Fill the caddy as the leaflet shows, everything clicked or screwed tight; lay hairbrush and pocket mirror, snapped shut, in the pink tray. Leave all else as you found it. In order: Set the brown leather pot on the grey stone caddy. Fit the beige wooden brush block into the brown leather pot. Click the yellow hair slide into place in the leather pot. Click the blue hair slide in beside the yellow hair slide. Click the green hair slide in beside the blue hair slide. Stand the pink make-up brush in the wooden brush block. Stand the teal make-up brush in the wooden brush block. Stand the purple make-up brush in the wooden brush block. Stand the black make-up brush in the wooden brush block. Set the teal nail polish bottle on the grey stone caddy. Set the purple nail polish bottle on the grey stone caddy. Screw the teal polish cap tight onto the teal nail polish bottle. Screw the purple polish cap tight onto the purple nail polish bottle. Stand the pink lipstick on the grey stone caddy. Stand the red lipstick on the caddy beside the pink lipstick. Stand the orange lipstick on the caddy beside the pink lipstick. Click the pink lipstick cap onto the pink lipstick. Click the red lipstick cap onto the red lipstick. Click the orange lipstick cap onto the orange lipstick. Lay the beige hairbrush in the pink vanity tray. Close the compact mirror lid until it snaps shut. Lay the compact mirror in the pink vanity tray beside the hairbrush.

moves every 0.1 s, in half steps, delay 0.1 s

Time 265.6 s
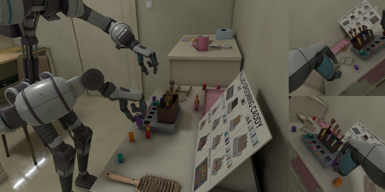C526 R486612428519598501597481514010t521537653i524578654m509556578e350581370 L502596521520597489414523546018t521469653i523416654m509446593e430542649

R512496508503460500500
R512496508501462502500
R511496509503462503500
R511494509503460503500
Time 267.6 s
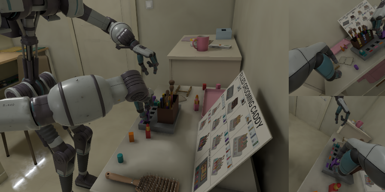C526 R494614437505599516534483592010t521537653i524578654m509556578e383564360 L502596521520597489414523546018t521469653i523416654m509446593e430542649

hold
hold
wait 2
R500502500496500501500
R500506500491500502500
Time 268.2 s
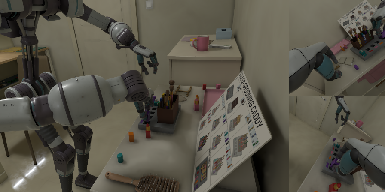C526 R494614437505599516534483592010t521537653i524578654m509556578e383564360 L502596521520597489414523546018t521469653i523416654m509446593e430542649

R501508502490500501500
R501506502490500501500
R500508500
R500508500
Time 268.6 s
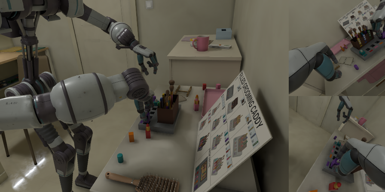C526 R494616437504599509534490593010t521537653i524578654m509556578e385563360 L502596522520597489414523546018t521469653i523416654m509446593e430542649

R500510500
R500508500
R500508500
R500508500
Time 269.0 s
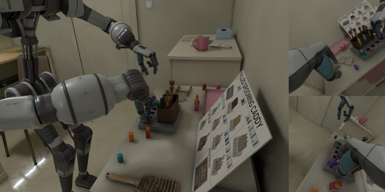C526 R494618436504600509534490593010t521537653i524578654m509556578e385564360 L502596521520597489414523546018t521469653i523416654m509446593e430542649

hold
hold
hold
R500504500
R500510500
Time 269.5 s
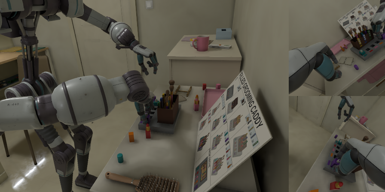C526 R494619437504600509534490593010t521537653i524578654m509556578e385564361 L502596521520597489414523546018t521469653i523416654m509446593e430542649

hold
hold
hold
hold
Rt502510498i501492498
